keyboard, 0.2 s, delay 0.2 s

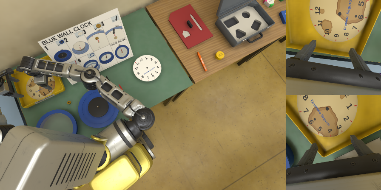R -534 890 306, -11 99 -1, -15 0 99, 89. L -701 889 257, 10 99 4, 42 -1 -91, 90. Base. Camera 961, 0 97 24, 100 0 0

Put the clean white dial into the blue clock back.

R> d1 r8 s1 L> r8 s1
